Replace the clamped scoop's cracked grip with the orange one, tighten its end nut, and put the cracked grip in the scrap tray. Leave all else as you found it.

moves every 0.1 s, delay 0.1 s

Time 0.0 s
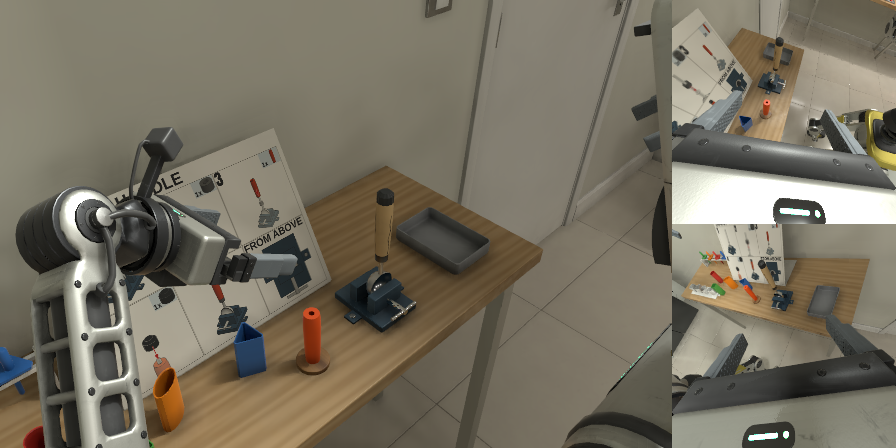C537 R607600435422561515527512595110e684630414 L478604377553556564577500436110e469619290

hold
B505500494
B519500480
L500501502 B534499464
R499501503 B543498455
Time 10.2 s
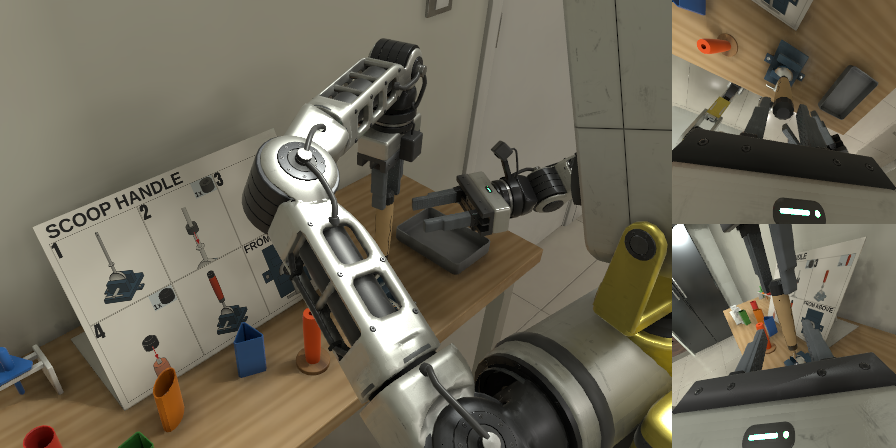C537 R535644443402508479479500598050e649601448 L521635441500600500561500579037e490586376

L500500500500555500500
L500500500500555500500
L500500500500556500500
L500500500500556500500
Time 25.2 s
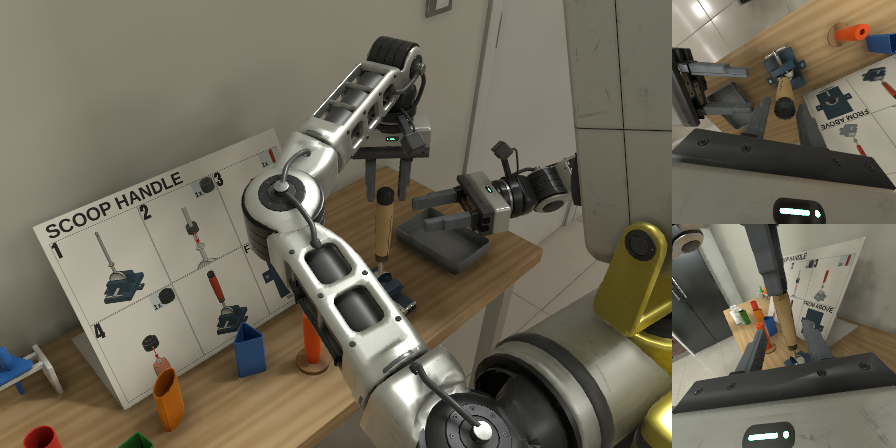C537 R535644443403508479479500598050e649601447 L521634441500600500400500505037e488597379

L500500500500510500500
L500500500500480500500
L500500500500456500500e501493500
L501499500500445500500
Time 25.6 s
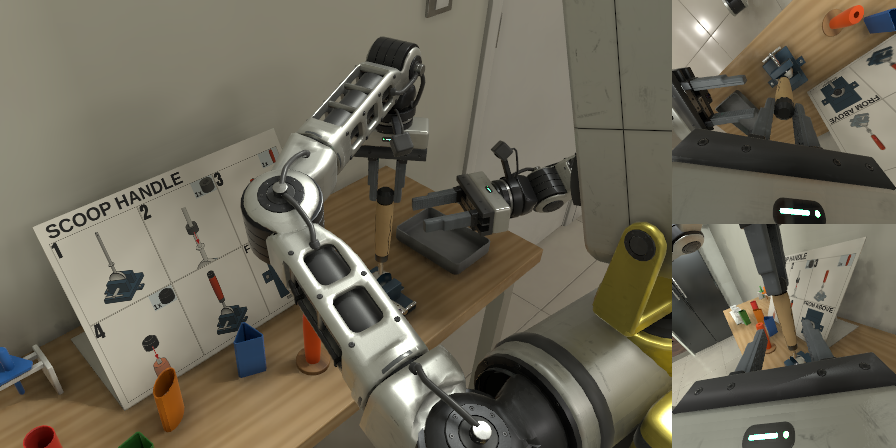C537 R535644443403508479479500598050e649601448 L521634441500600500400500503026e488598379

L501499500500443500500
L501500500500443500500
L501500500500443500500
L501500500500444500500
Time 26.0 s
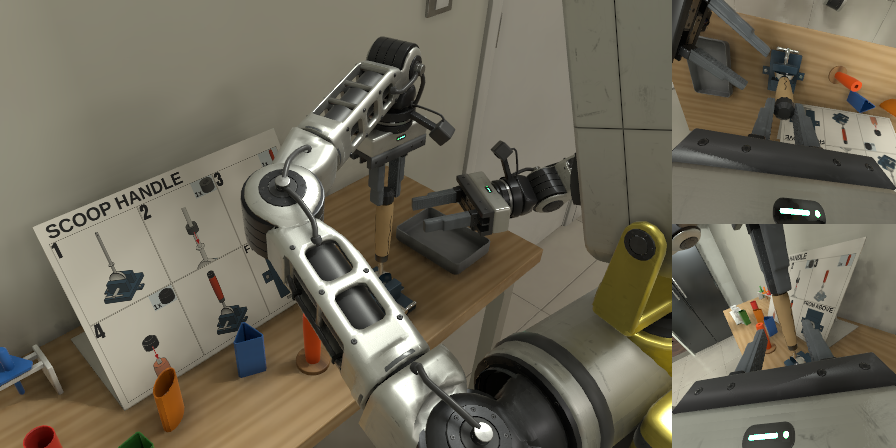C537 R535644443403508479479500598050e649601448 L521634441500600500431500428026e488595378

L501500500500444500500
L501500500500443500500
L501500500500443500500
L501499500500444500500
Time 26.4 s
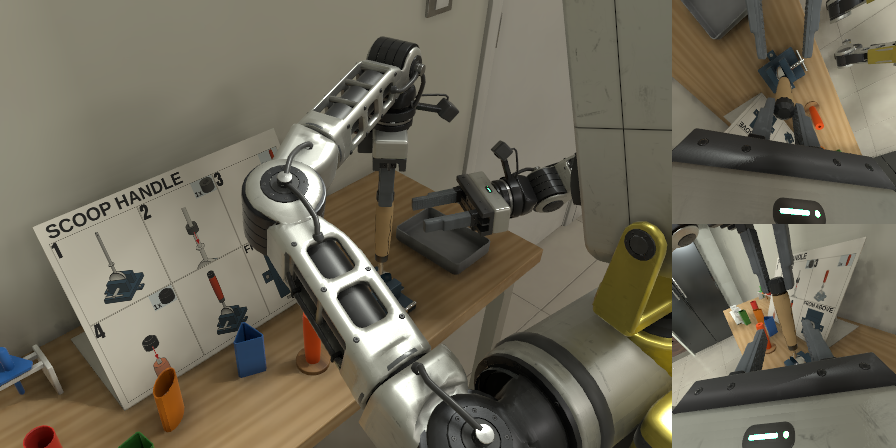C537 R535644443403508479479500598050e649601448 L521634441500600500507500400026e488594378

L501499501500444500500
L501499501500443500500
L501499501500443500500
L501499501500443500500
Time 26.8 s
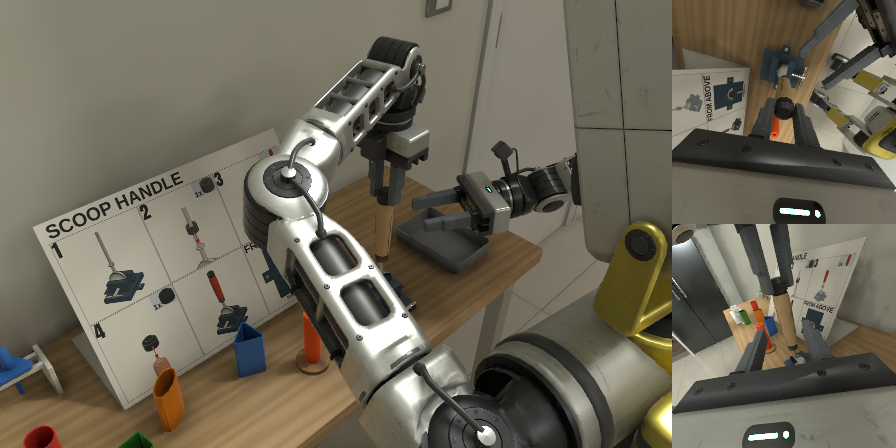C537 R535644443403508479479500598050e649601448 L521634440500600500578500438026e488592378

L501499501500443500500e502491497
L501499501500443500500
L501500501500443500500
L501500501500444500500
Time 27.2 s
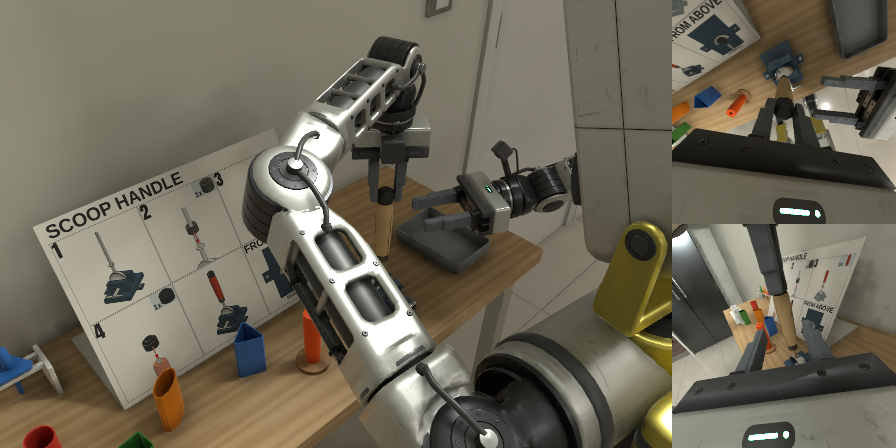C537 R535644443403508479479500598050e649600448 L521634440500600500599500516026e489589377

L501500501500444500500
L500499501500443500500
L500499501500443501500
L500499501500443501500
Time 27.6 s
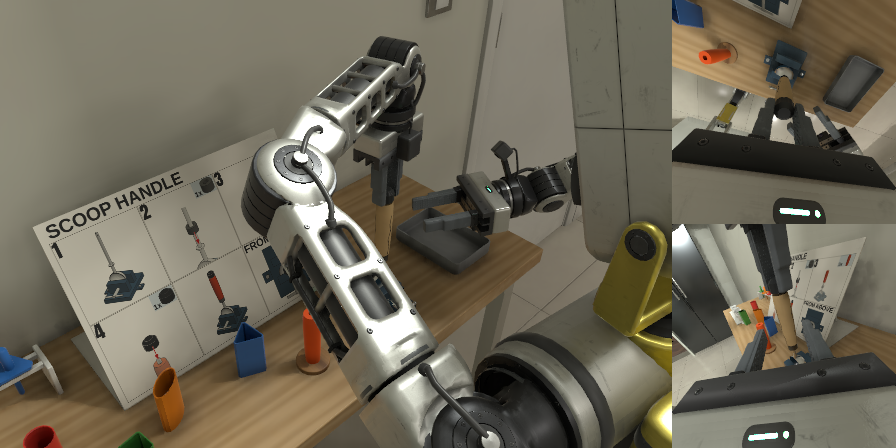C537 R535644443403508479479500598050e649601448 L521634440500600500554500584026e489587376

L500499501500443501500
L500499501500443500500
L500499501500444500500
L500499500500444500500
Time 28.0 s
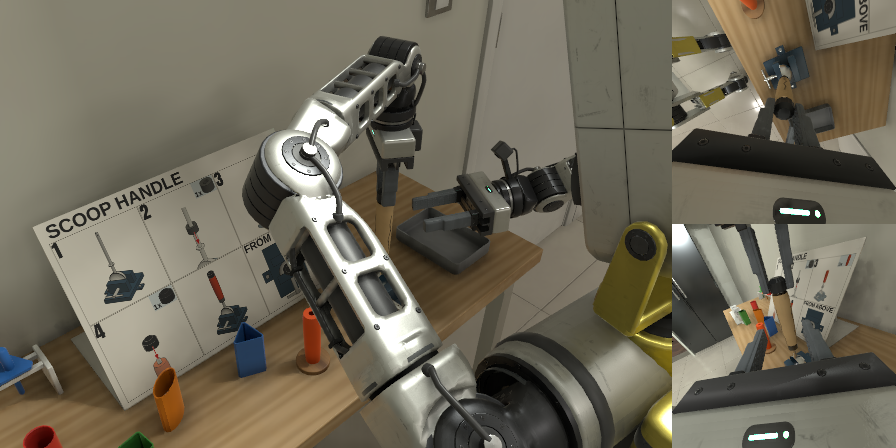C537 R535644443403508479479500598050e649601448 L521634441500600500474500597026e490584375

L500499500500447500500
L500499500500466500500
L500499500500487500500
hold
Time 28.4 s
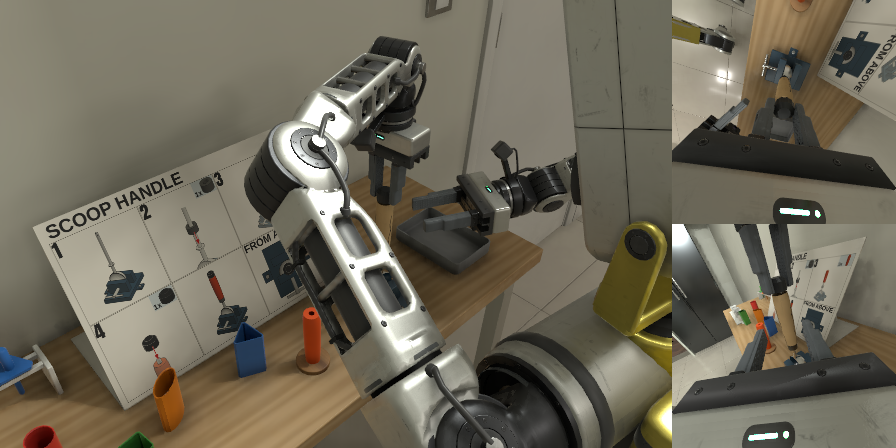C537 R535644443403508479479500598050e649601448 L521634441500600500424500565026e492581374

hold
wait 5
L501499500500500500515
L501499500500503500511
L500499499500522500500
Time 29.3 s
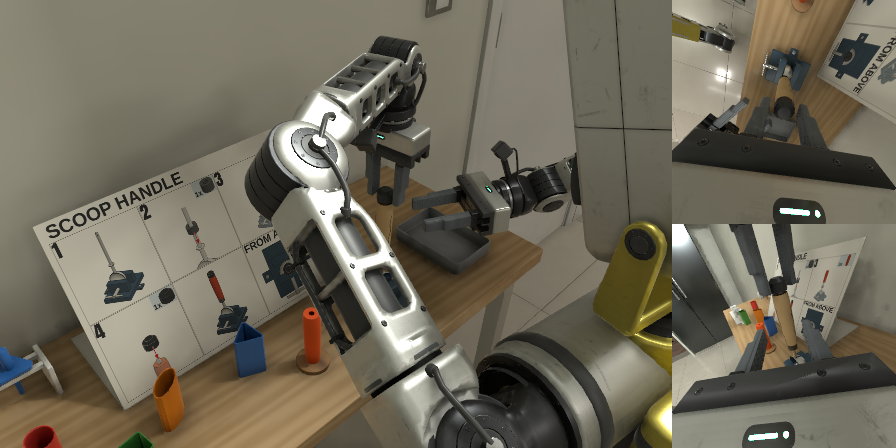C537 R535644443403508479479500598050e649600448 L521634441500600500424500564040e492581374

L500500499500543500500
L499501500500554500500
L500500501500555500500
L500500500500555500500
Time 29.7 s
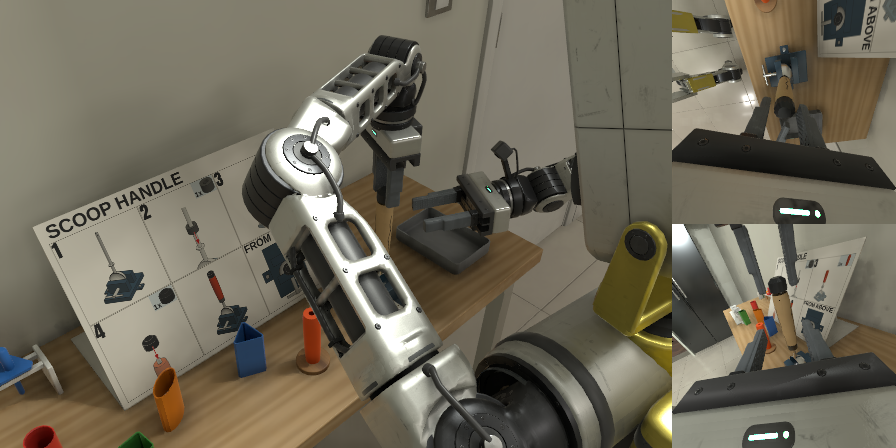C537 R535644443403508479479500598050e649601448 L521633441500600500475500597037e491583375

L500500500500556500500e499504501
L500500500500556500500
L500500500500556500500
L500501500500556500500
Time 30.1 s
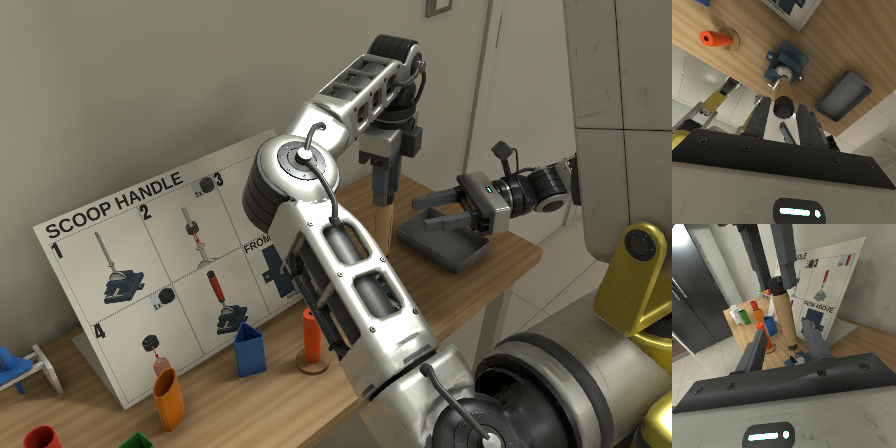C537 R535644443403508479479500598050e649601448 L521633441500600500554500584037e490585376

L500500500500556500500
L500500500500556500500
L500500500501556500500
L500500500500555500500
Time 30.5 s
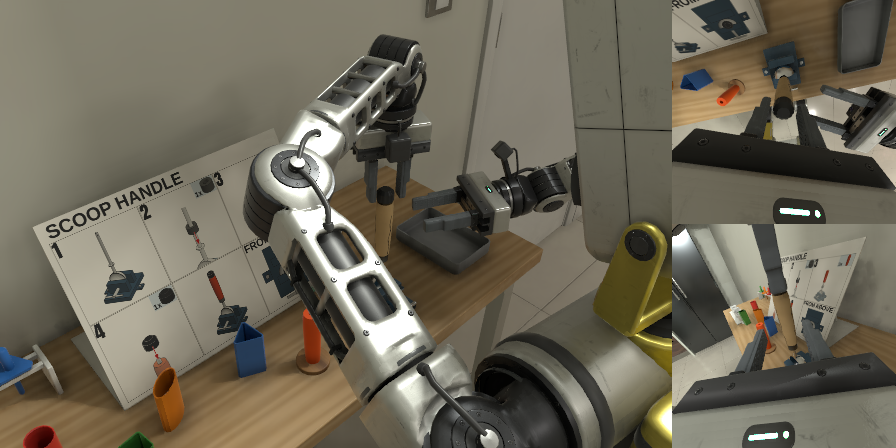C537 R535644443403508479479500598050e649601448 L521633441500600500598500518037e489588377

L500500500500555500500
L501500500500556500500
L500500500500556500500
L500500500500556500500
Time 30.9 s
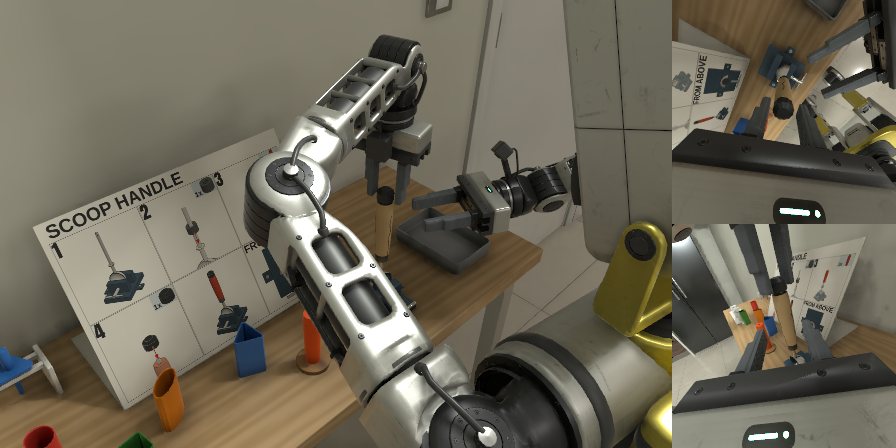C537 R535644443402508479479500598050e649601448 L521633440500600500580500440037e488591377

L500500500500556500500
L500500500500556500500
L500501500499555500500
L500500500499555500500
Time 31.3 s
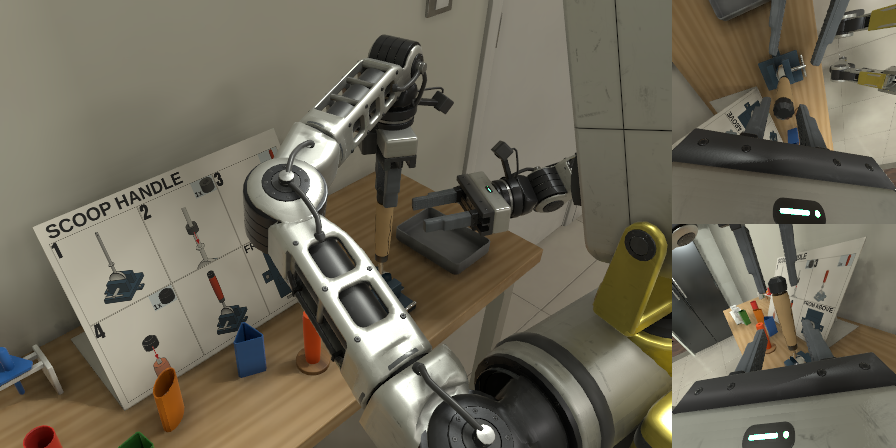C537 R535644443402508479479500598050e649601448 L521633441500600500510500401037e488593378

L500500500500556500500
L500500500500556500500
L500500500500556499500
L500500500500556500500
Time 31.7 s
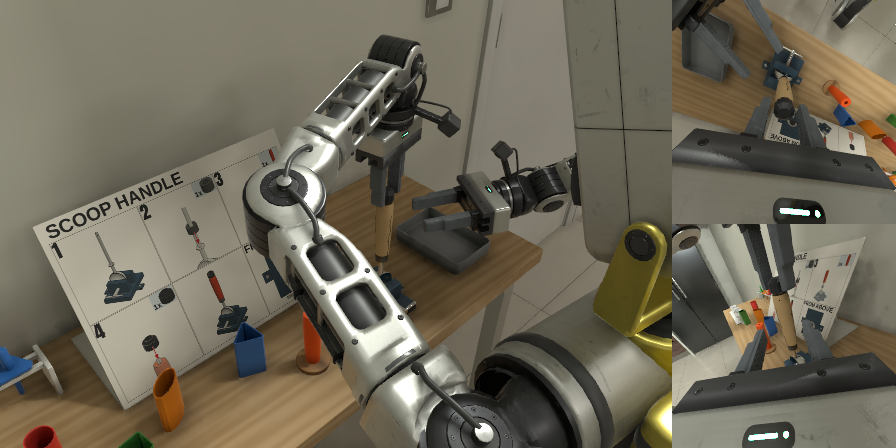C537 R535644443403508479479500598050e649601448 L521633440500600500434500424037e488595379

L500500500500555500500
L500500500500555500500
L500500500500552500478
L500500500500534500500
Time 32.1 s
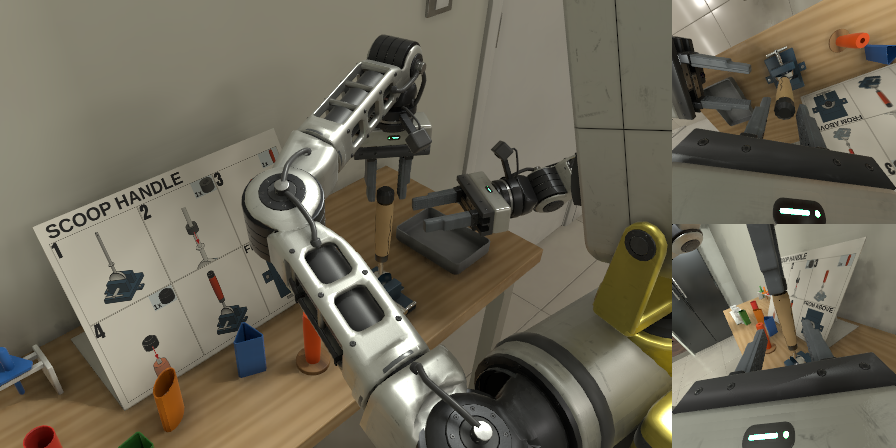C537 R535644443402508479479500598050e649601448 L521633441500600500400500496037e488597379

L500500500500510500500
L501500500500480500500
L501500500500457500500
L501500500500446500500
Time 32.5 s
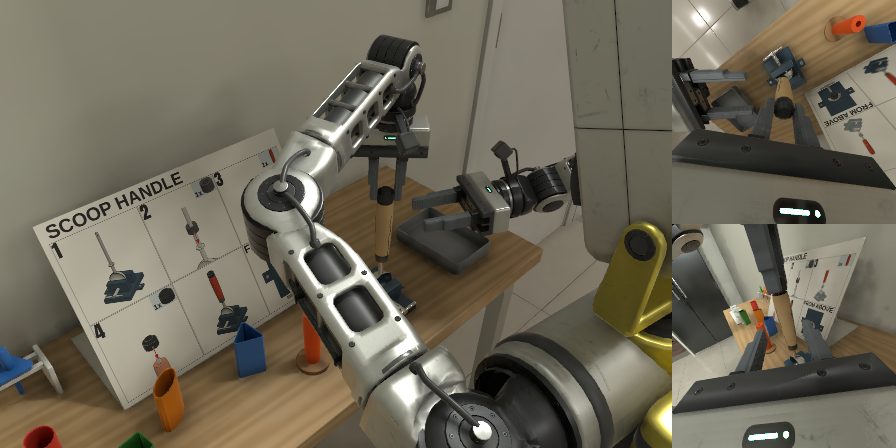C537 R535644443403508479479500598050e649601448 L521633441500600500400500495026e488597379

L501500500500444500500e501493499
L501500500500444500500
L501500500500445500500
L501500500500445500500
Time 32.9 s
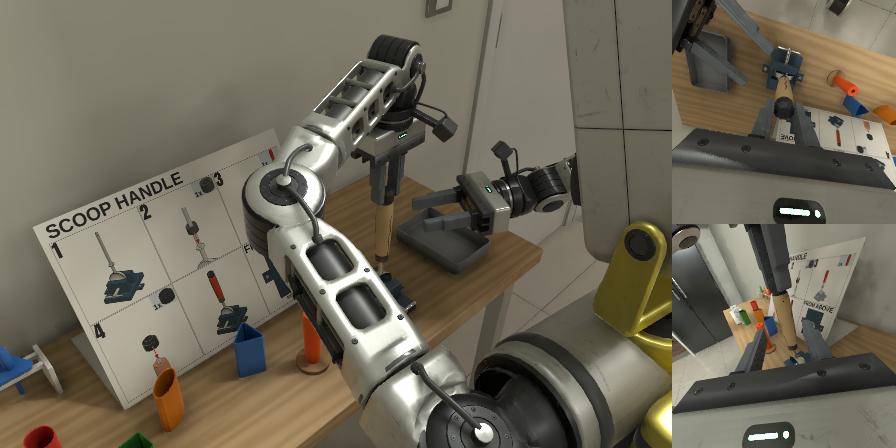C537 R535644443403508479479500598050e649601448 L521633441500600500436500423026e488595378

L501500500500444500500
L501500500500444500500
L501500500500444500500
L501500500500444500500
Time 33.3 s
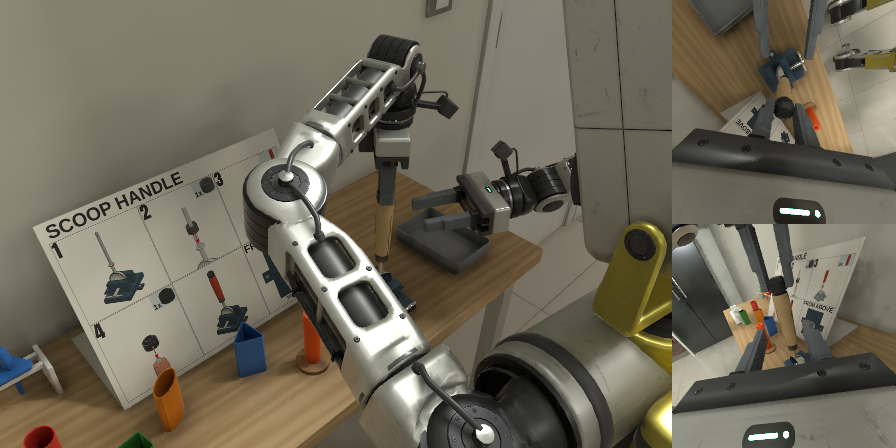C537 R535644443403508479479500598050e649601448 L521633441500600500512500401026e488593378

L501500500500444500500
L501500500500445500500
L501500500500445500500
L501500500500444500500
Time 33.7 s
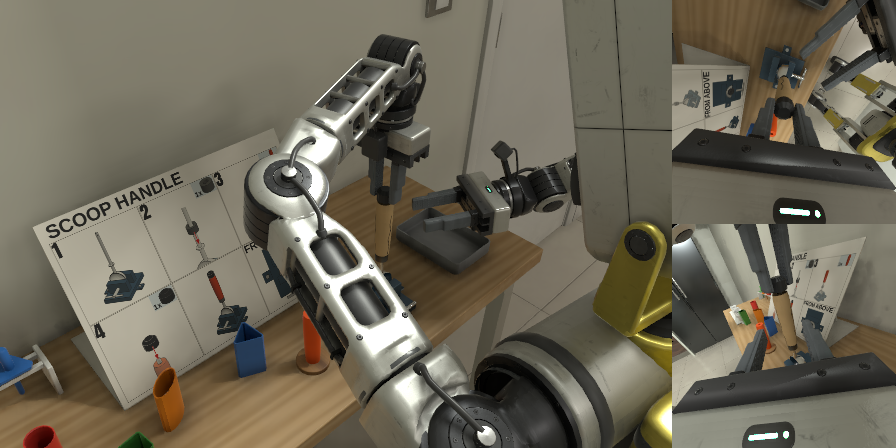C537 R535644443403508479479500598050e649601448 L521633441500600500581500441026e488592378

L501500500500444500500
L501500500500444500500e502491498
L501500500500444500500
L501500500500444500500
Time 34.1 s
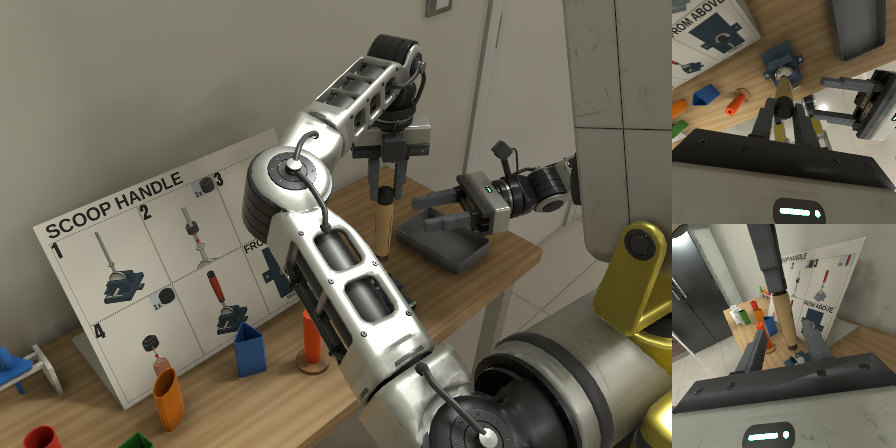C537 R535644443403508479479500598050e649600448 L521633441500600500598500519026e489589377

L501500500500445500500
L501500500500445500500
L501500500500444500500
L501500500500444500500
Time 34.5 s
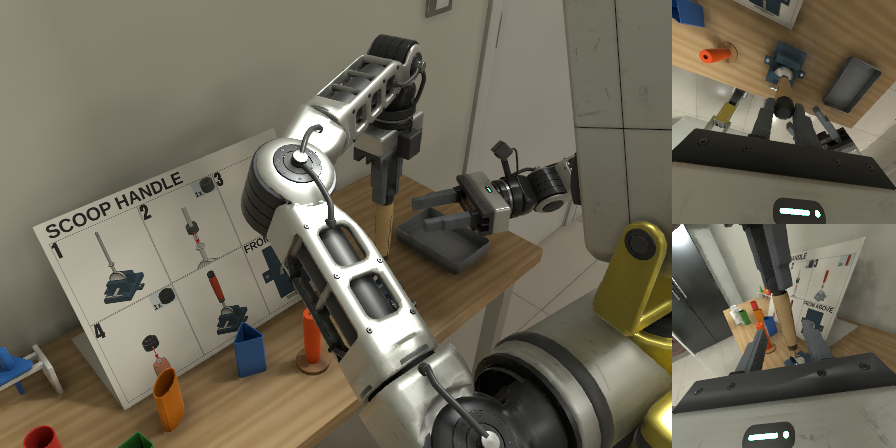C537 R535644443403508479479500598050e649600448 L521633441500600500553500585026e489586376

L501500500500444500500
L501499500500444500500
L501498500500444500500
L501497500500444500500
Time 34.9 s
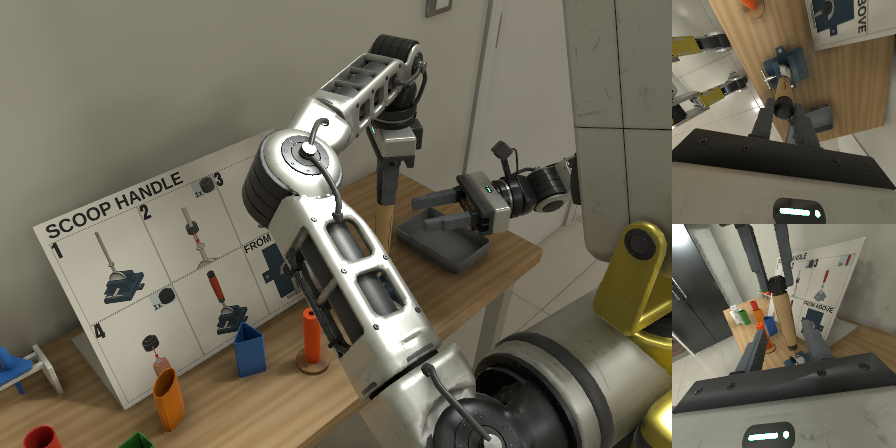C537 R535644443403508479479500598050e649600448 L521633441500600500474500596026e490583375

L501498500500448500500
L501498500500467500500
L500499500500487499500
hold
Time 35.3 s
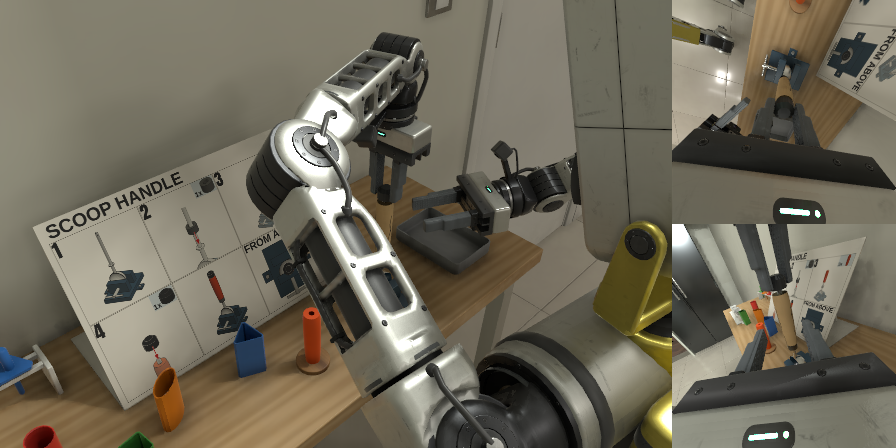C537 R535644443403508479479500598050e649600448 L521632441499600500424499565026e492580375

hold
L500493500
L499487499
L496483496500501501500
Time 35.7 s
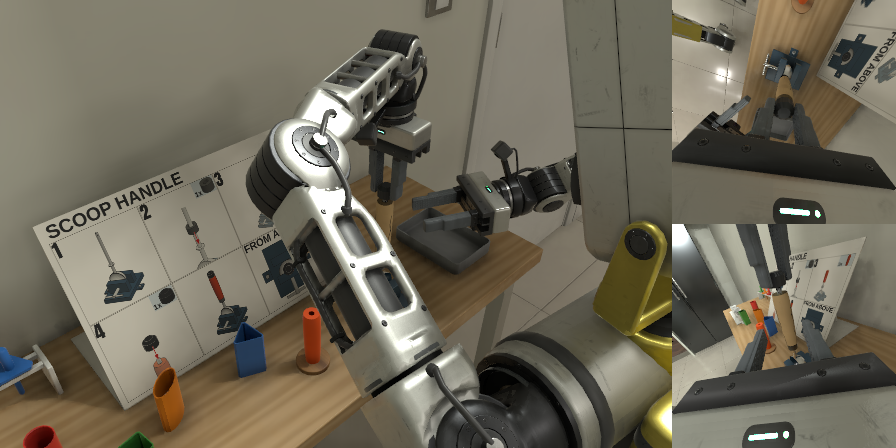C537 R535644443403508479479500598050e649600448 L521631441500600500423500564026e492580374

L490483492501501502500
L481488484503501503500
L472495476504502504500
L465499470504503504500e470490464
